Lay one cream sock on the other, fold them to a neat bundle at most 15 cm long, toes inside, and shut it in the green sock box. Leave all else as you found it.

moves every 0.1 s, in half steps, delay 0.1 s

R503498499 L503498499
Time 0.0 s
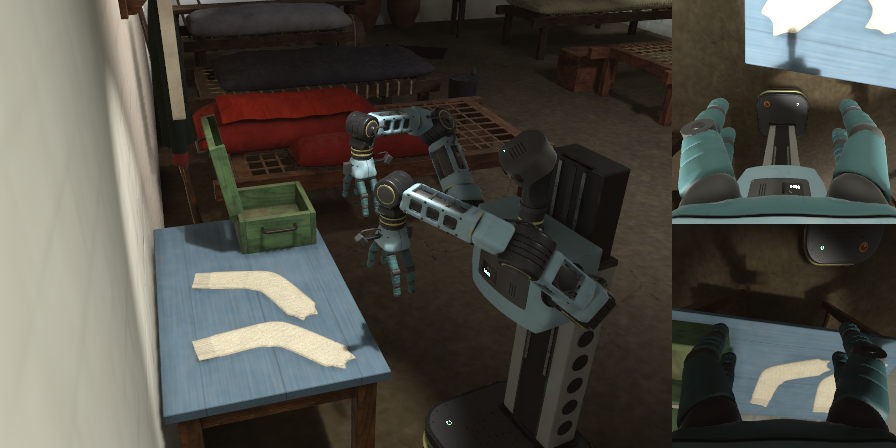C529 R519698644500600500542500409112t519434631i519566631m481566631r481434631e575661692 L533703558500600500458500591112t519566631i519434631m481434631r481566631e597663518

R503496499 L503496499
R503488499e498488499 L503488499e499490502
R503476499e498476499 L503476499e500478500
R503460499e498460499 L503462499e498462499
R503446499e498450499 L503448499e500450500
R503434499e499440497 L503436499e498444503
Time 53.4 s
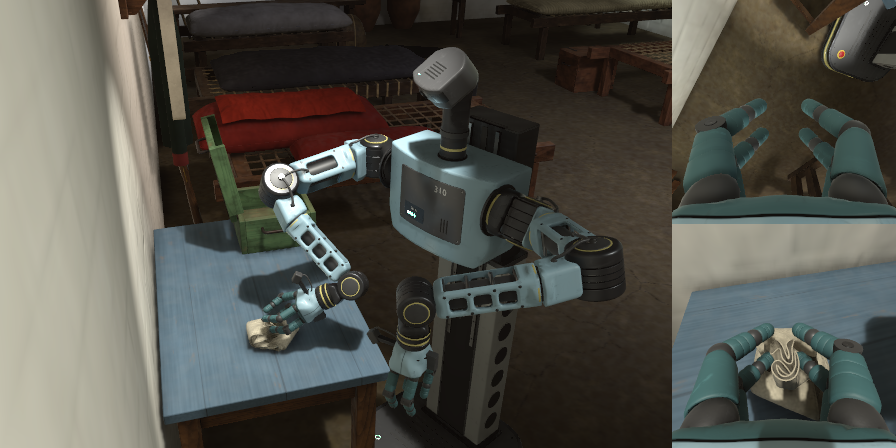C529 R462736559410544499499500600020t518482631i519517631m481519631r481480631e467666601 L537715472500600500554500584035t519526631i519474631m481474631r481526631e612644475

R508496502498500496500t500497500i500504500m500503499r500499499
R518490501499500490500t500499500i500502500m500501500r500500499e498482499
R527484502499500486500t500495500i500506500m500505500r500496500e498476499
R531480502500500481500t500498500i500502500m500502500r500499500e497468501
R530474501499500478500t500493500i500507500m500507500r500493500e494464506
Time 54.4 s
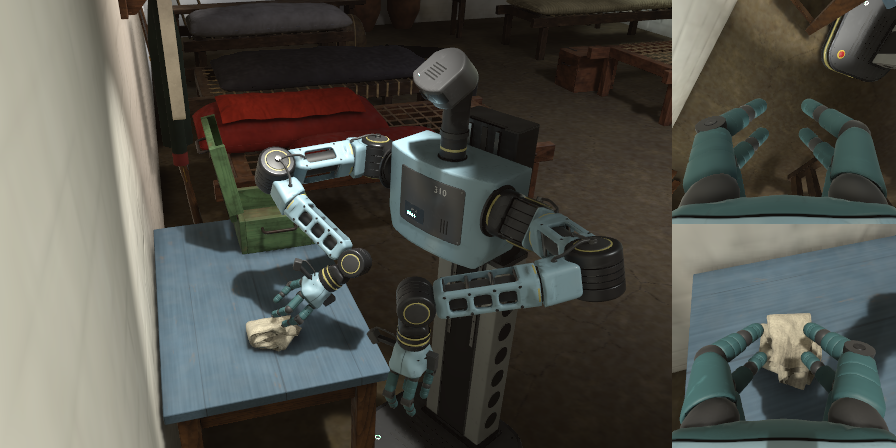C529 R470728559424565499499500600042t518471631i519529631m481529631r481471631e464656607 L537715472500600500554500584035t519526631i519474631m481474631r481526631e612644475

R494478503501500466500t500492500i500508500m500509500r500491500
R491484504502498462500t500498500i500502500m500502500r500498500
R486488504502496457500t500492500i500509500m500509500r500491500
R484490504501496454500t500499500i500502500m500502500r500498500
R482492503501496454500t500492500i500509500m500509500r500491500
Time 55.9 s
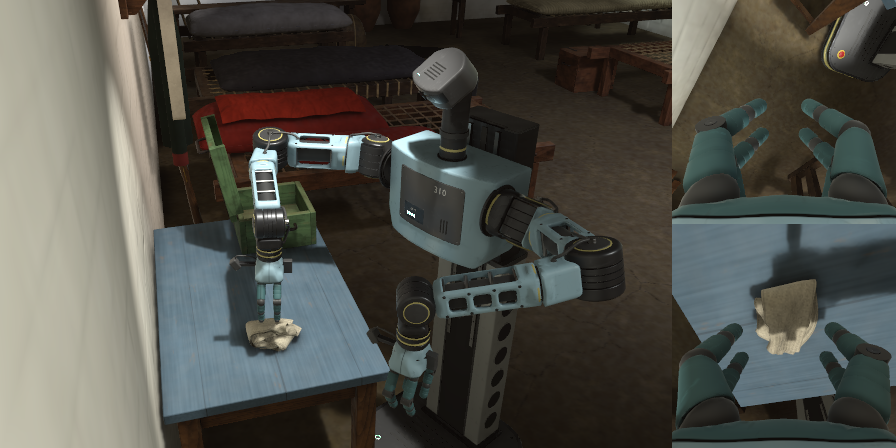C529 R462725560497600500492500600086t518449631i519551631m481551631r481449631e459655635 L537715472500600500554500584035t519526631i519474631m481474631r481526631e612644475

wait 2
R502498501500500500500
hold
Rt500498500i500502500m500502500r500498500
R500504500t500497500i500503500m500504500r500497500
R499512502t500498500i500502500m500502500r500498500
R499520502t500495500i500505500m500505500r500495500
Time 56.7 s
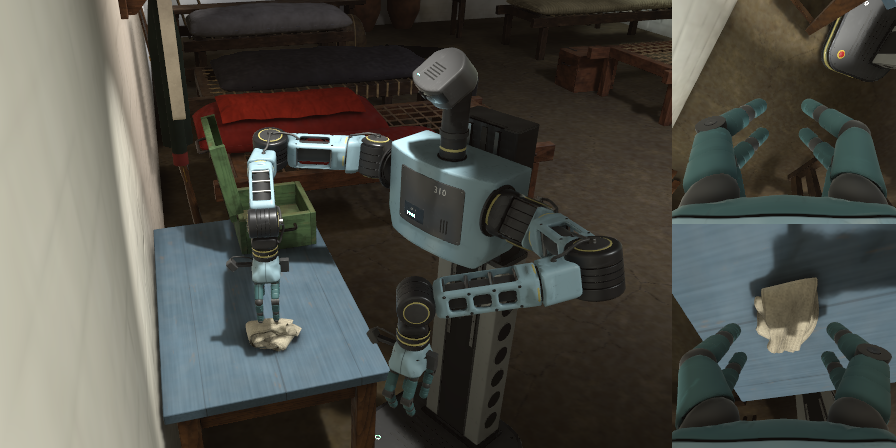C529 R461725560500600500492500600091t518446631i519553631m481553632r481447631e459656636 L537715472500600500554500584035t519526631i519474631m481474631r481526631e612644475

R501526503t500498500i500502500m500502500r500498500
R499532502t500494500i500506500m500506500r500494500
R499536502t500498500i500503500m500502500r500497500
R498538503t500494500i500507500m500507500r500493500
R498538503t500497500i500503500m500503500r500497500
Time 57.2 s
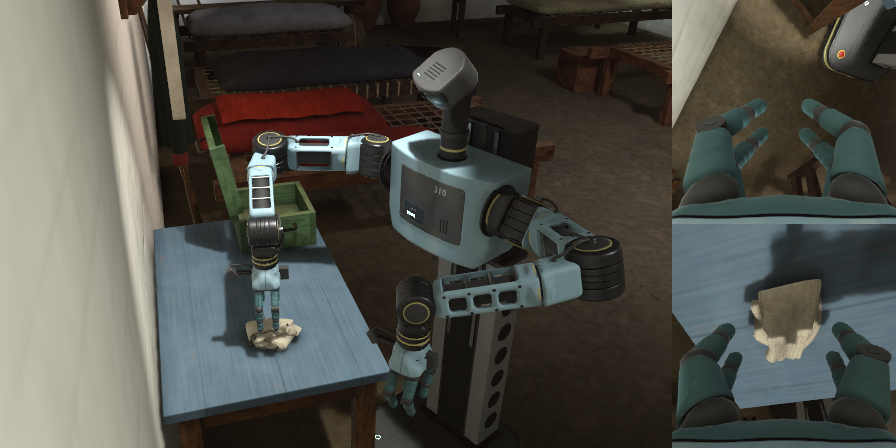C529 R461732560500600500492500600103t518440631i519559631m481559632r481441631e459659635 L537715472500600500554500584035t519526631i519474631m481474631r481526631e612644475

R498534503t500494500i500507500m500507500r500493500
R499532502500500500500e499504490
R499538502e500506488
R499548502r500499500e500514484
R501558503
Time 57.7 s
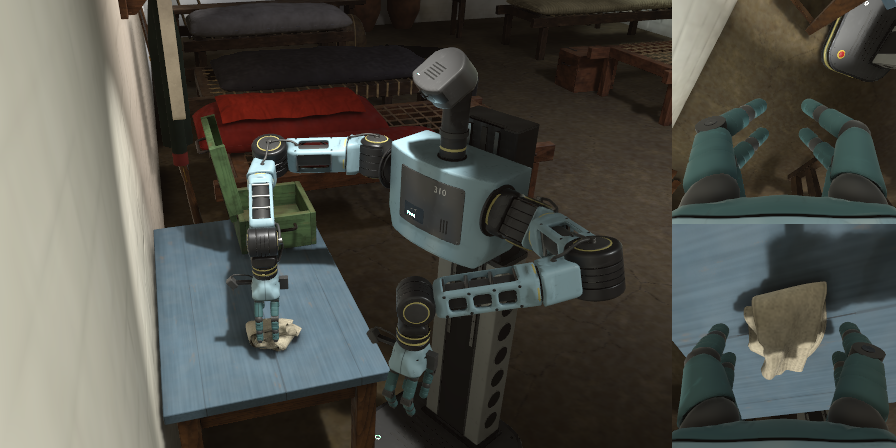C529 R460738560500600500492500600112t518434631i519566631m481566631r481434631e459660634 L537715472500600500554500584035t519526631i519474631m481474631r481526631e612644475

R502562501
R502550501
R502532501
hold
Rt500501500i500498500m500499500r500501500
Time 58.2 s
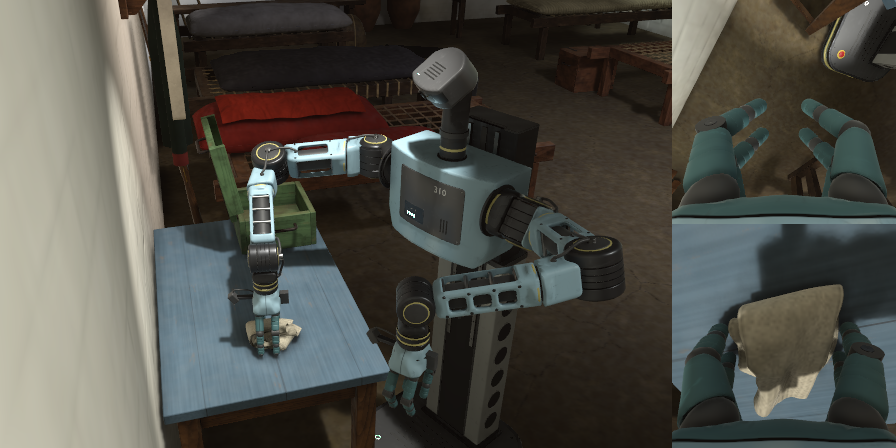C529 R460748560500600500492500600112t518434631i519567631m481566631r481434631e459664631 L537715472500600500554500584035t519526631i519474631m481474631r481526631e612644475

R501500503t500512500i500487500m500488500r500512500
hold
Rt500510499m500490499r500511499
Rt500510499i500491499m500491499r500510499
Rt500511499i500490499m500490499r500511499
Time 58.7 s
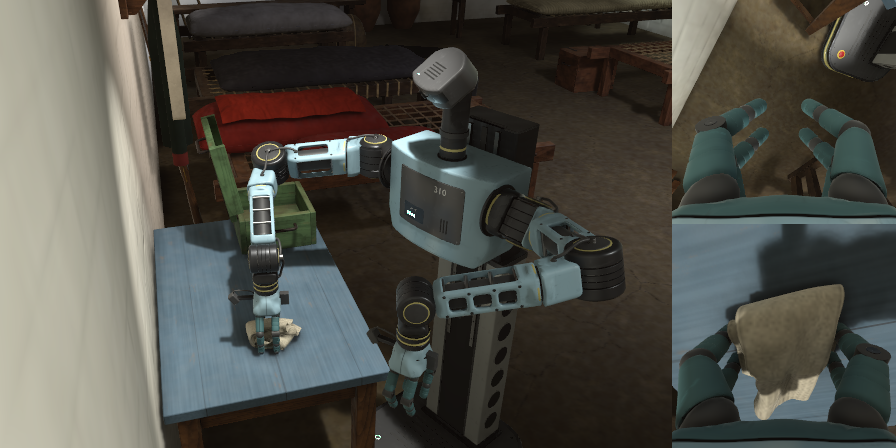C529 R460748560500600500492500600092t518447631i519554632m481555631r481446631e459664632 L537715472500600500554500584035t519526631i519474631m481474631r481526631e612644475

Rt500512500i500489500m500489500r500512500
Rt500511500i500489500m500488500r500512500
Rt500506500i500495500m500490500r500506500
Rt500504500i500495500m500495500r500505500
Ri500495500m500496500r500504500
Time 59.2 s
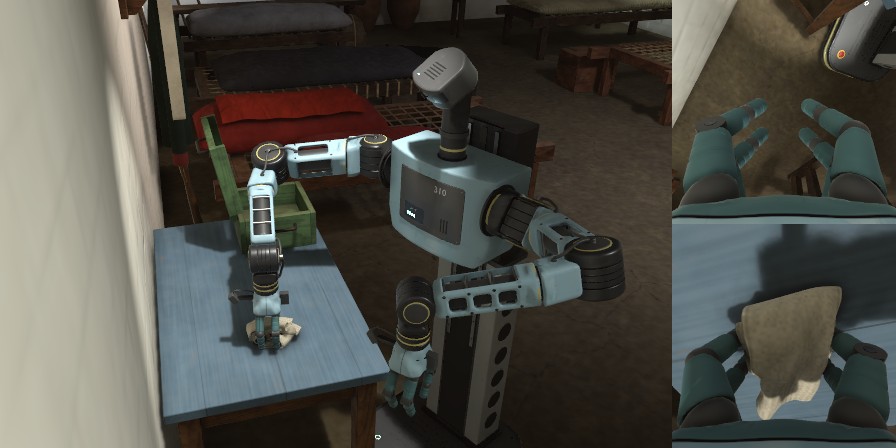C529 R460748560500600500492500600064t518461631i519542631m481540631r481460631e459664632 L537715472500600500554500584035t519526631i519474631m481474631r481526631e612644475

Rt500502500i500498500r500503500
Rt500513498i500481497m500480497r500520497
Rt500523495i500467492m500466491r500534491
Rt500522495i500468492m500468491
Rt500514497i500482495m500482495r500518495
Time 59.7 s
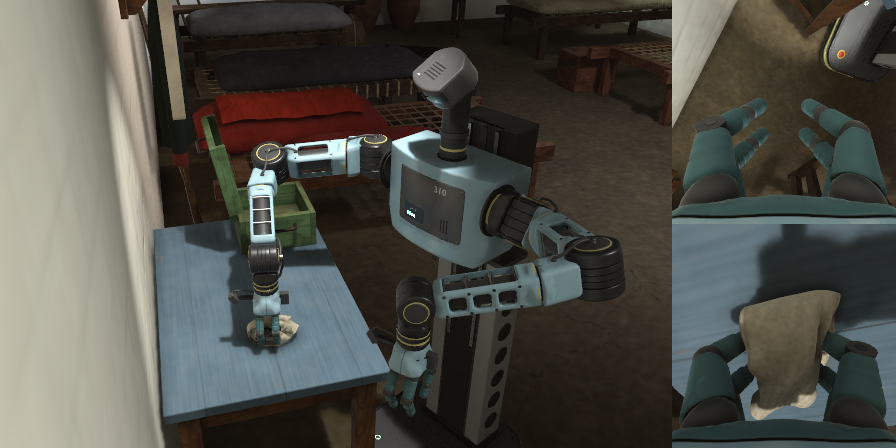C529 R460748560500600500492500600027t518477628i519521628m481519628r481481628e459664632 L537715472500600500554500584035t519526631i519474631m481474631r481526631e612644475

Rt500506500i500495500m500495500r500505500
Rt500502502i500502502m500501502r500500502
Rt500500503i500504503m500503503r500498503
Rt500499502i500504502m500503502r500498502
Ri500503502m500502502r500498502
Rt500500501i500502502m500502502
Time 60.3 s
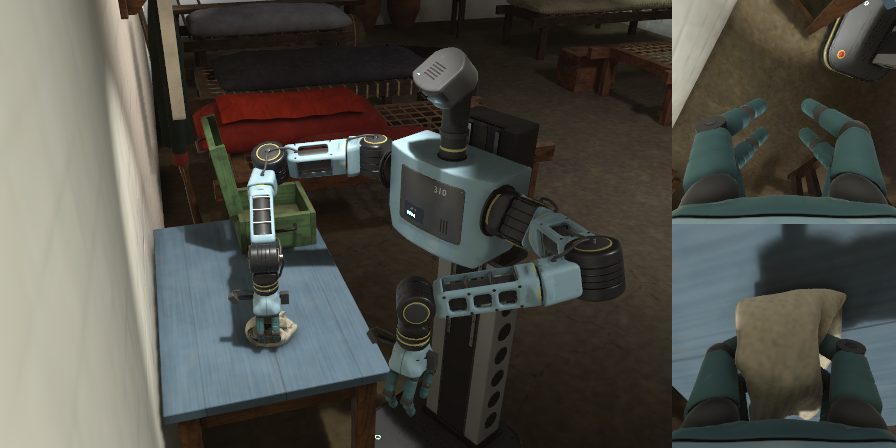C529 R460748560500600500492500600016t518484630i519516629m481515629r481485629e459664632 L537715472500600500554500584035t519526631i519474631m481474631r481526631e612644475

Rt500499501i500502501r500498501
R502492501m500501501e499494497 L502492501e496494500
R502482501t501500500r500499501e499484497 L502480501e496482500
R502468501e499468497 L501466503e496468500
R502454501e501456498 L501452503e496456500
R501440503e500446500 L501440503e497446501
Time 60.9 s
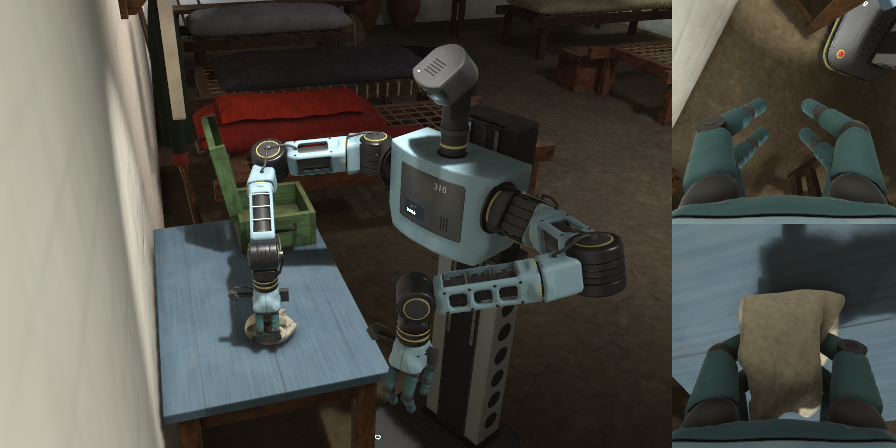C529 R460745560500600500492500600020t519483631i519520630m481518631r481482631e459662632 L537712472500600500554500584035t519526631i519474631m481474631r481526631e612642475

R501436503t499500500e500444500 L502436501e497446501
R501440503e500448500 L502440501e497448501
R502448501e501452498 L502446501e497452498
R502444501e499448497 L502444501e497446498
R502442501e499444497 L502442501e496442500
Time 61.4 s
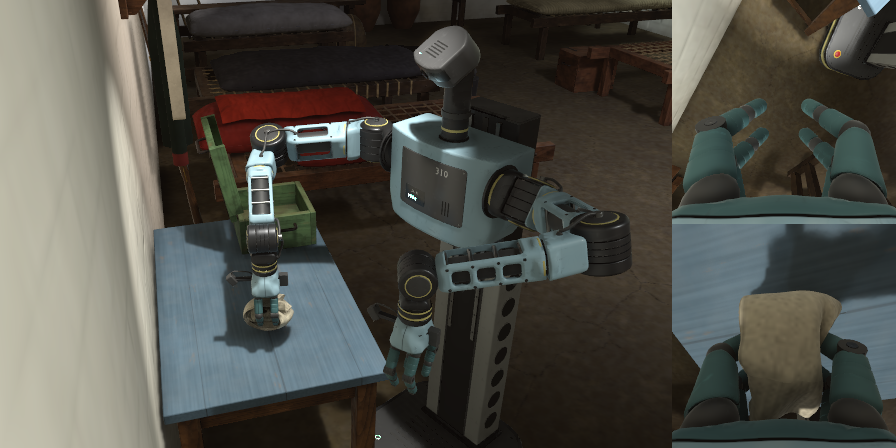C529 R460733560500600500492500600021t518483631i519520630m481518631r481482631e459650632 L537699472500600500554500584035t519526631i519474631m481474631r481526631e612630476

R502442501e499444497 L501444503e496444500
R502446501i500501500e499448497 L501446503e496446500
R501448503e499450497 L501448503e496448500
R501448503e499450497 L502448501e496450500
R501450503e499452497 L502450501e496450500
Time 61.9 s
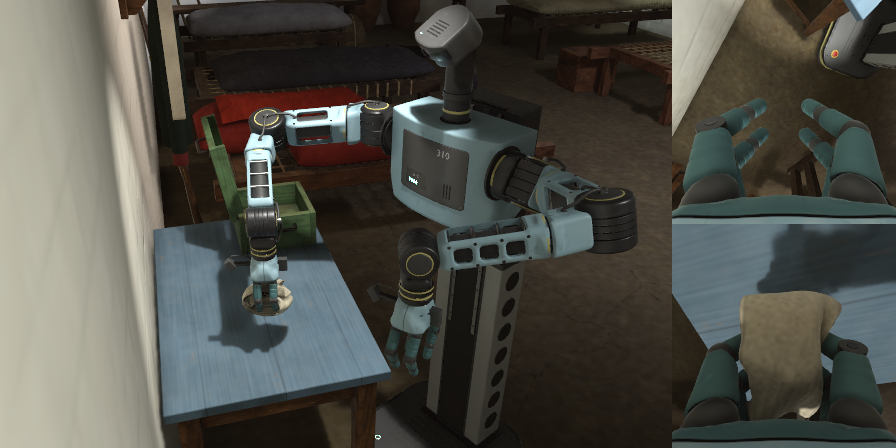C529 R460722560500600500492500600022t518483631i519521631m481518631r481482631e459639632 L537689472500600500554500584035t519526631i519474631m481474631r481526631e612619476

R502450501e499452497 L502450501e497452498
R502446501e499448497 L501446503e496446500
R502448501e500448496 L501448503e496448500
R502448501e499450497 L501448503e496448500
R502448501e499450497 L503448502e497450498
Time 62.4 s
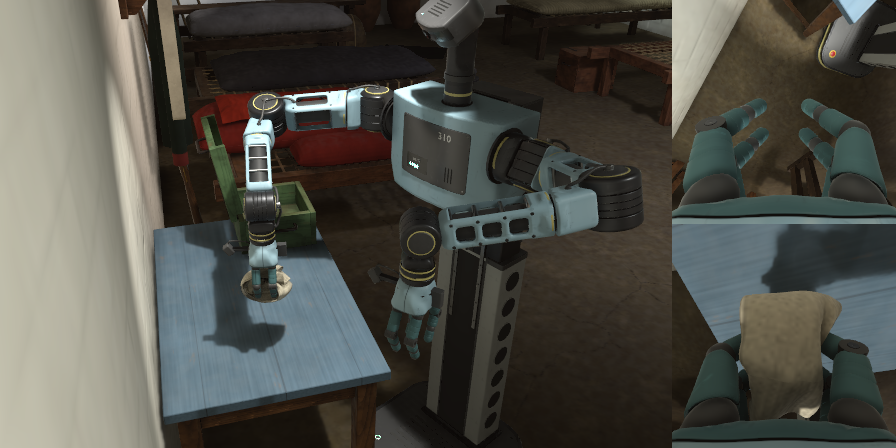C529 R460712560500600500492500600022t518483631i519521631m481518631r481482631e459629632 L537679472500600500554500584035t519526631i519474631m481474631r481526631e612609476

R501444503e499448497 L502444501e497446498
R501444503e500444496 L503444502e496442500
R501450503e500446496 L501450503e494444499
R502460501e501454494 L501460503e494452499
Le494468499
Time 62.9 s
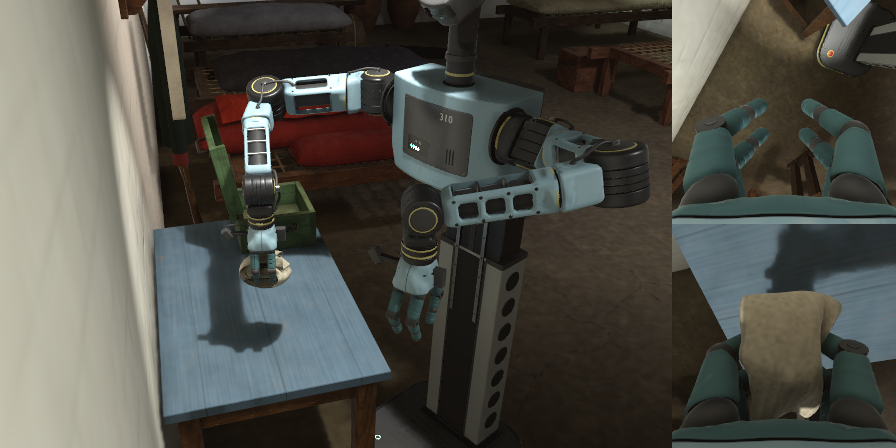C529 R460703560500600500492500600022t518483631i519521631m481518631r481482631e459619632 L537669472500600500554500584035t519526631i519474631m481474631r481526631e612599475

hold
hold
R501496503
R501496503
hold
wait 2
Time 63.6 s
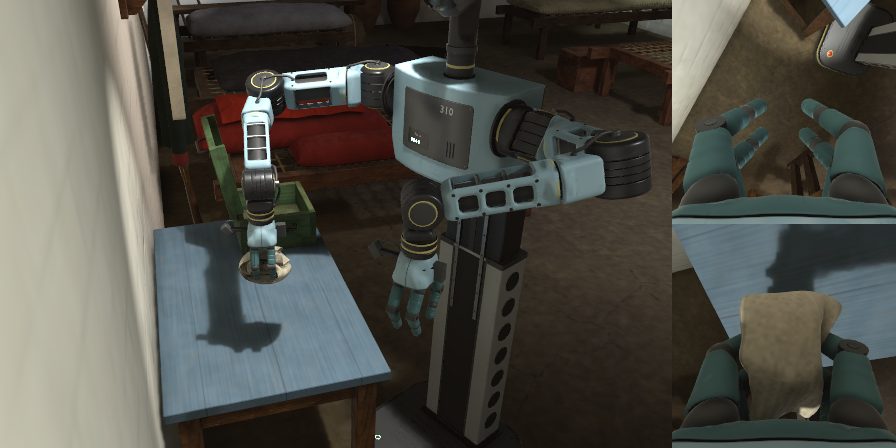C529 R460701560500600500492500600022t518483631i519521631m481518631r481482631e459617632 L537668472500600500554500584035t519526631i519474631m481474631r481526631e612597475

hold
R505498535500510500500
R510498573500520500500
R514500615500530500500
R517500640500538500500
R518500655500542500500
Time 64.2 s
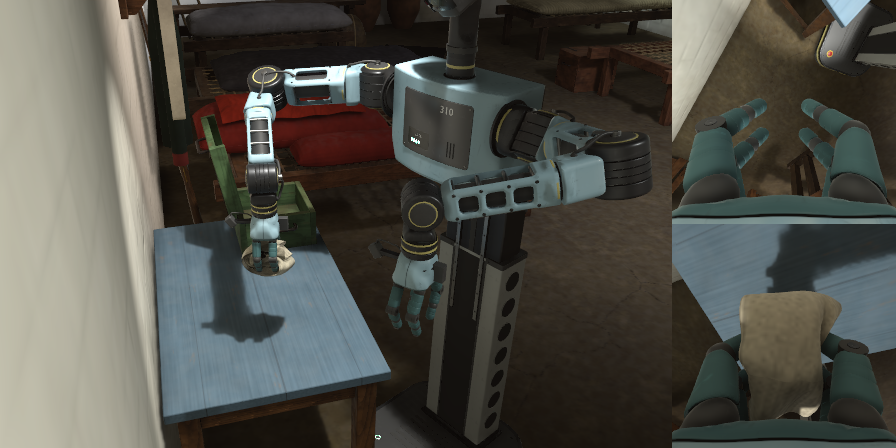C529 R461701571500600500502500600022t518483631i519521631m481518631r481482631e460617640 L537668472500600500554500584035t519526631i519474631m481474631r481526631e612597475

R519502660501544498500
R521502661501544498500 L502498501
R522502659501544498500
R522500659503544499500
R521500661503544499500
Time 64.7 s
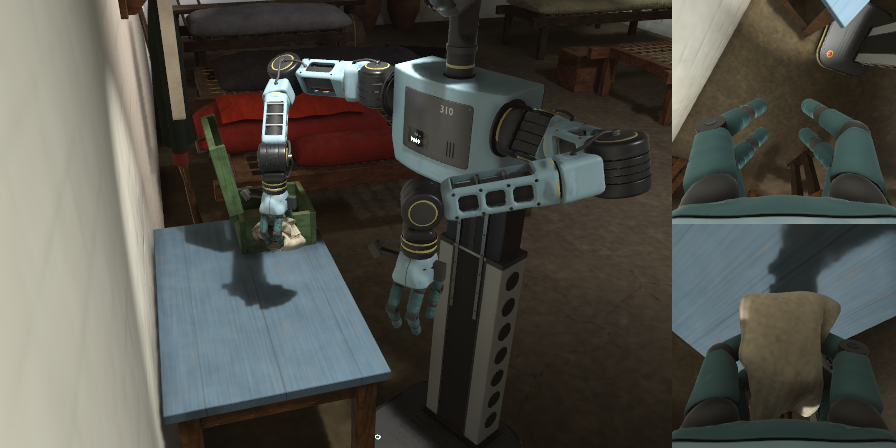C529 R465702602500600499531501595022t518483631i519521631m481518631r481482631e470616669 L537667472500600500554500584035t519526631i519474631m481474631r481526631e612597475

R521502661503544499500
R520502663503544499500e649490609
R514504661502546501500
R508504660502546501500
R498508661502546501500e636484550
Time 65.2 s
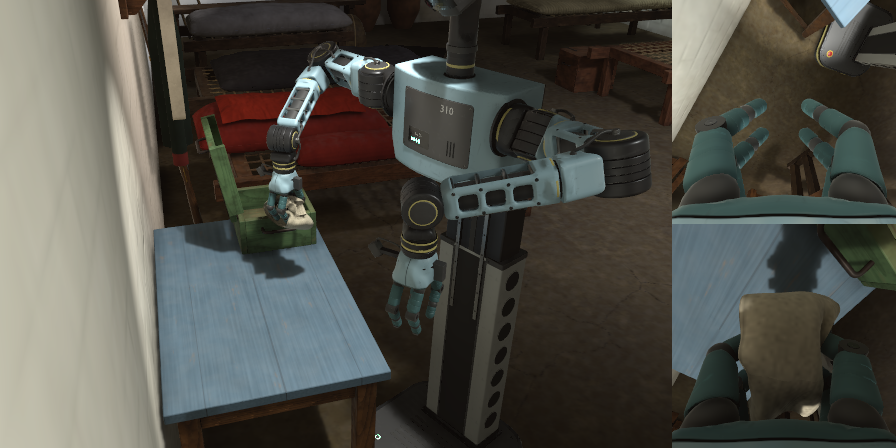C529 R468702636500600499560501580022t518483631i519521631m481518631r481482631e502614696 L537667472500600500554500584035t519526631i519474631m481474631r481526631e612597475

R487508660503546499500e615484533
R475510660503546499500e591492519
R466512656501546498500e567494512
R456516653500544500500e538502506
R448516651502544501500e516506500
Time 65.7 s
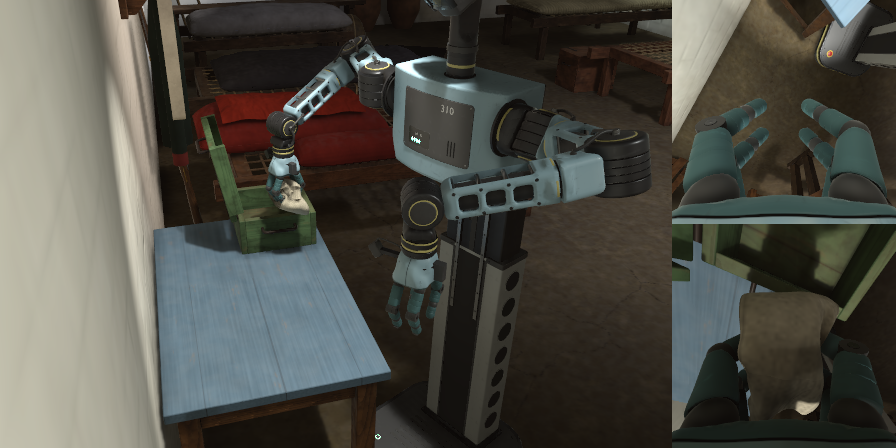C529 R463705666501600499582500558022t518483631i519521631m481518631r481482631e520612701 L537667472500600500554500584035t519526631i519474631m481474631r481526631e611597475

R441516647502544501500e500510500
R440516641502542501500e485516498
R446514624502538501500e479518497
R456512602502530501500e473518495
R472506567502520501500
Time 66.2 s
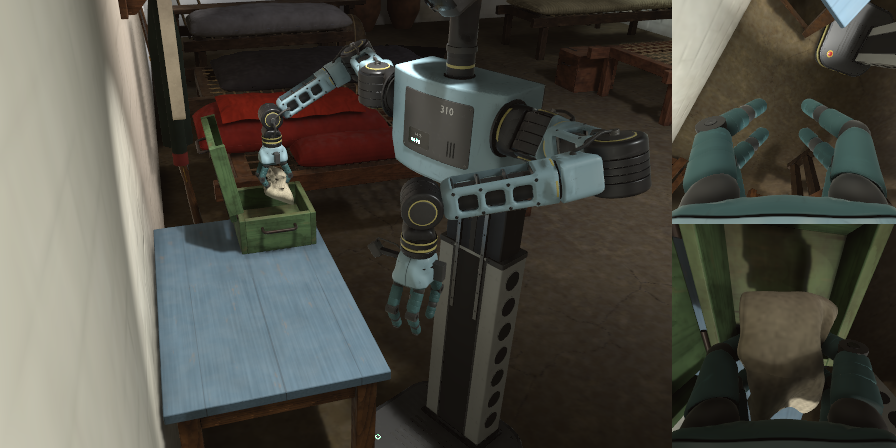C529 R453708690501600499594500535022t518483631i519521631m481518631r481482631e519614700 L536667472500600500554500584035t519526631i519474631m481474631r481526631e612597475

hold
L504500500
R499498502
hold
R501498498502500501500
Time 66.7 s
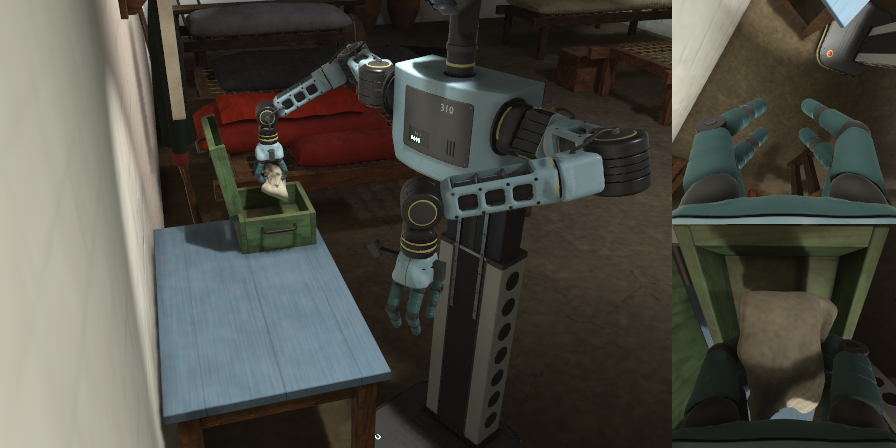C529 R450709697500600500596500529022t518483631i519521631m481518631r481482631e517616700 L537667472500600500554500584035t519526631i519474631m481474631r481526631e611596475

hold
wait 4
R504498500
hold
hold
hold
